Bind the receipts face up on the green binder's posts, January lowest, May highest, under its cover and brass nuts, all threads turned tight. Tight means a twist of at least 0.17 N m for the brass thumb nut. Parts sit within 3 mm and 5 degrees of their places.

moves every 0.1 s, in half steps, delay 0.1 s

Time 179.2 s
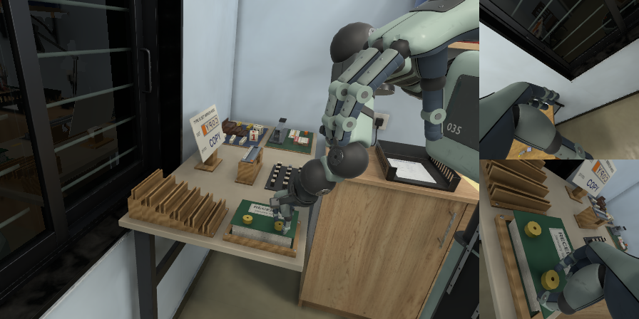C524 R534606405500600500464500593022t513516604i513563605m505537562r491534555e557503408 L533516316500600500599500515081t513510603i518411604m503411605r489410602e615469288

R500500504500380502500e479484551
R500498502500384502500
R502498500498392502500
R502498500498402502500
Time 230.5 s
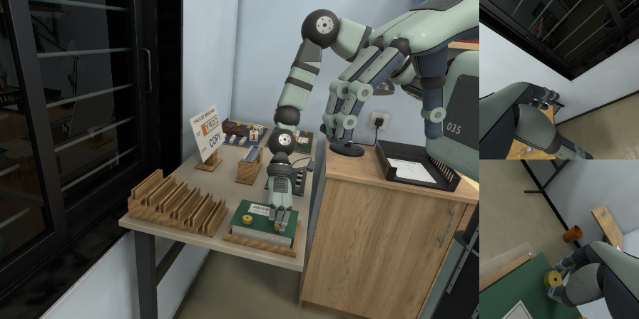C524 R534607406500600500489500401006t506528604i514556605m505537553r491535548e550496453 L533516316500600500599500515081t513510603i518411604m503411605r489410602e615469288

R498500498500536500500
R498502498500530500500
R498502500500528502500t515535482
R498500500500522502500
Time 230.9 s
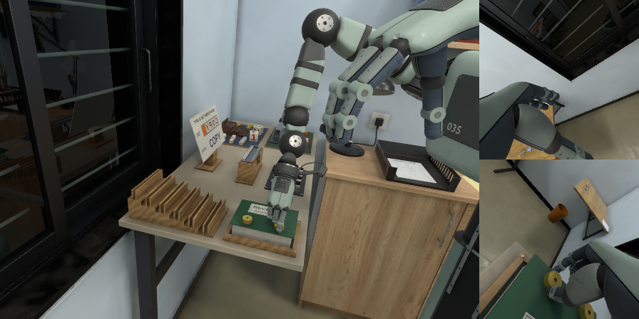C524 R534607405500600500463500407006t505528604i515555605m505538552r491536547e551496455 L533516316500600500599500515081t513510603i518411604m503411605r489410602e615469288

R498500500500514500500
R498502500500512500500t517535481
R498502500500510500500
R498502500500510500500
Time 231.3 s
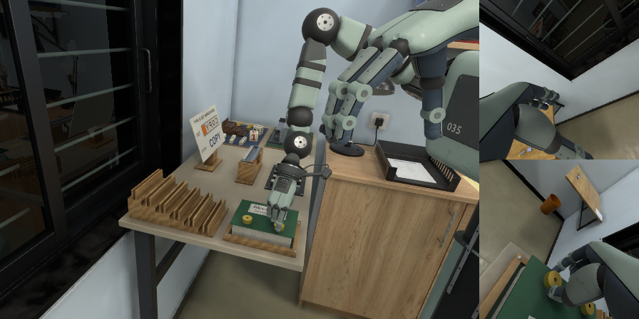C524 R534607405500600500454500411007t506527604i515555605m505538552r491536547e551495455 L533516316500600500599500515081t513510603i518411604m503411605r489410602e615469288

R498500500498512500500
R500500500498518502500t517536481
R500502500500524502500
R500502500500528500500
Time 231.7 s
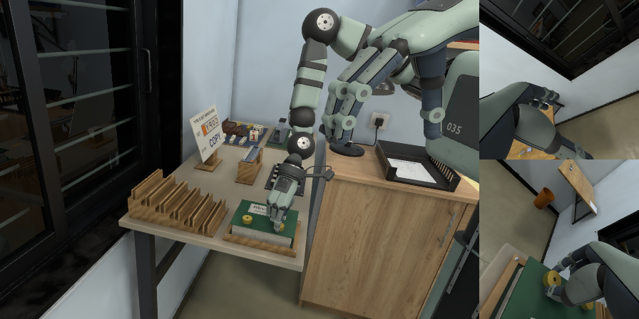C524 R534607405500600500445500416007t508527604i515555605m505538552r491536547e551495455 L533516316500600500599500515081t513510603i518411604m503411605r489410602e615469288

R500502500500528500500t517536480i504471486
R500502500500528500500
R500502500500528500500
R500502500498522500500
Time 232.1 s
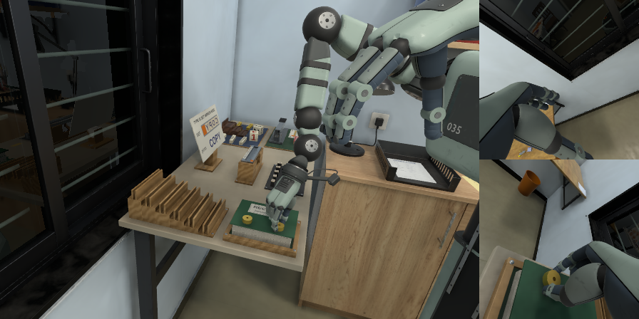C524 R534607406500600500430500428008t512526605i513555605m505538552r491536547e551495453 L533516316500600500599500515081t513510603i518411604m503411605r489410602e615469288

R502502498498514500500
R502502498498512500500
R502502498500512502500
R502502498500510502500t509536481i506472487
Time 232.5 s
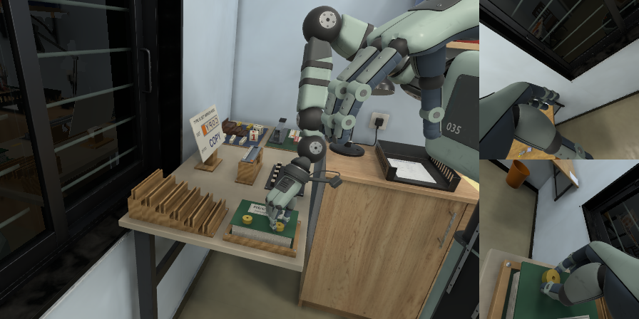C524 R534607406500600500423500436008t515526605i513555605m505538552r491536547e551495452 L533516316500600500599500515081t513510603i518411604m503411605r489410602e615469288

R502500496500510500500
R502502496498510500500
R502502498498510500500
R502500498498512500500
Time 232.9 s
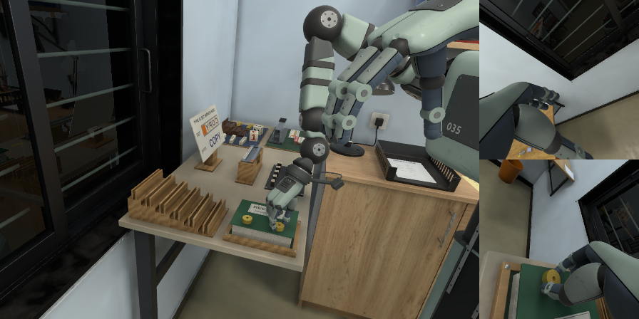C524 R534607406500600500419500441008t514526605i512555605m505538552r491536547e551494450 L533516316500600500599500515081t513510603i518411604m503411605r489410602e615469288

R502502498500512500500
R500502498500510502500
R502500498500510502500
R502502498498512500500
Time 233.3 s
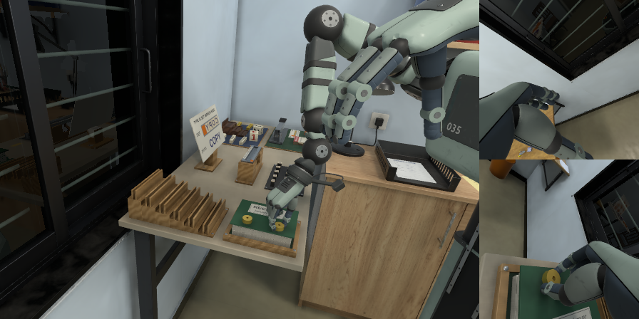C524 R534607406500600500416500446008t514526605i512555605m505538552r491536547e551494448 L533516316500600500599500515081t513510603i518411604m503411605r489410602e615469288

R500502498498512500500
R500502498500510500500
R502500498500510500500
R500500498500510502500t508536481i506471486
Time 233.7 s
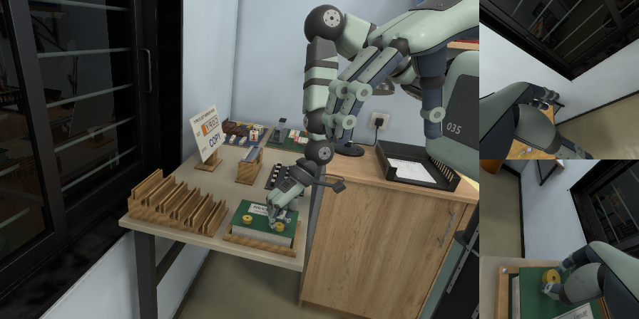C524 R534607406501600500412501452008t514527605i512555605m505538552r491536547e551494447 L533516316500600500599500515081t513510603i518411604m503411605r489410602e615469288

R500502498498512502500
R502502498498518500500
R500502498500524500500
R500502498500528500500
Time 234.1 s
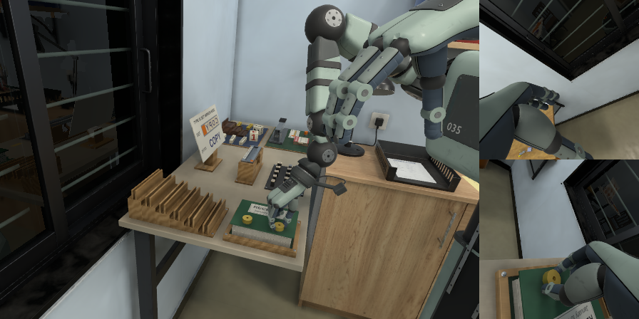C524 R534607406500600500408500461008t512527605i513556605m505538552r491536547e550494444 L533516316500600500599500515081t513510603i518411604m503411605r489410602e615469288

R500502500500528502500
R500502500500530502500
R500502500500528500500
R500502500498522500500t514536481
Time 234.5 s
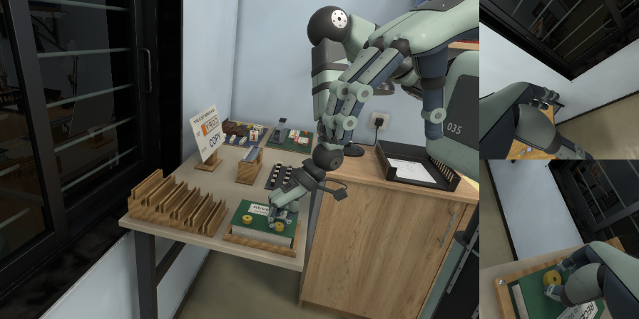C524 R534607405500600500402500480008t509527605i513556605m505538552r491536547e550495437 L533516316500600500599500515081t513510603i518411604m503411605r489410602e615469288

R500502502498516500500
R500502502500512502500
R500502502500512502500t516536480i505470485
R502500502500498500500
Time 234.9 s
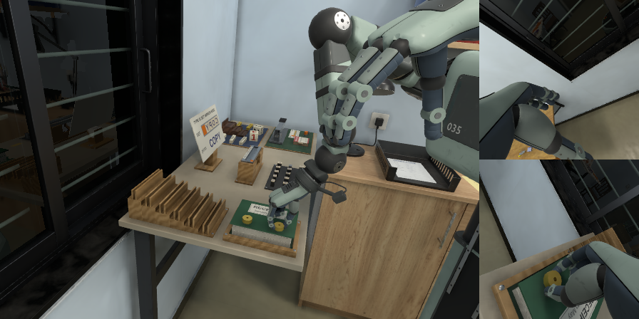C524 R534607405500600500401500490007t508527604i514556605m505538552r491536547e551497433 L533516316500600500599500515081t513510603i518411604m503411605r489410602e615469288

hold
Rt518536480
hold
hold
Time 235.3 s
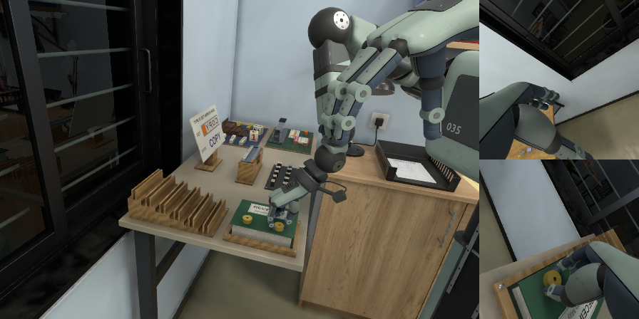C524 R534607405500600500401500487008t509527605i514556605m505538552r491536547e551496433 L533516316500600500599500515081t513510603i518411604m503411605r489410602e615469288

R502498500498498500500t511521492i502482493
R500498500498494500500t501502500i500498500
R500498500500492500500t499500500i499500500
R502496500500492500500t499500500i499501500
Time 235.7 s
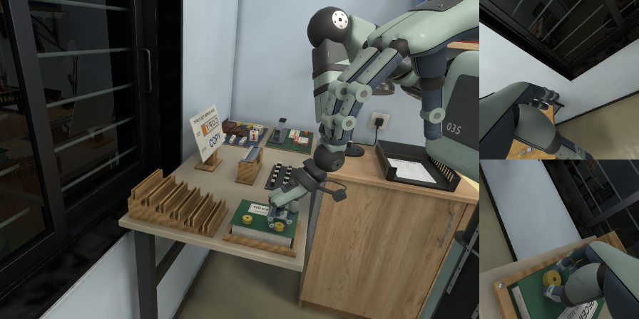C524 R534607405500600499401500484010t509525605i515556605m505538552r491536547e551496435 L533516316500600500599500515081t513510603i518411604m503411605r489410602e615469288

R502496502500494500500t501500500
R502496502500496500500i500501500
R502498502500496500500t501497499i501504500
R502498502500496500500t503490499i500509500m500499504r500499504
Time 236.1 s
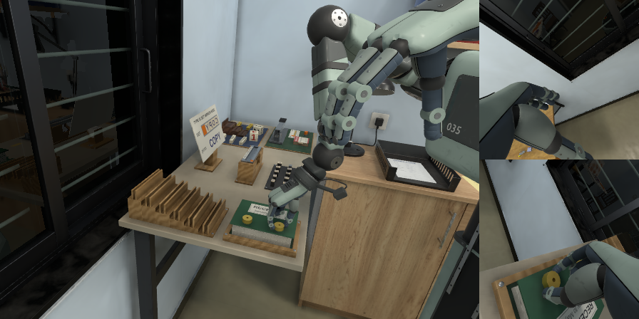C524 R534607405501600500402500480012t509524605i514558605m505538552r491536547e551495437 L533516316500600500599500515081t513510603i518411604m503411605r489410602e615469288

Rt503490499i499507500m500499505
Rt503494500m500500505r500499504
Rt501499500i499500500m500500505r500499504
Rt501501500i500498500m500500504r500499504
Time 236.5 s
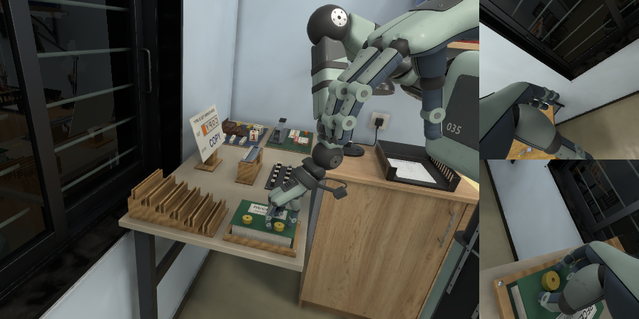C524 R534607405501600500402501478024t512515604i513566605m505537558r491535551e551495437 L533516316500600500599500515081t513510603i518411604m503411605r489410602e615469288

R502498502i500498500m500499504
R502486502i499498500
R502470502t500497500i499502500r500500501
R502452502t500493500i500506500
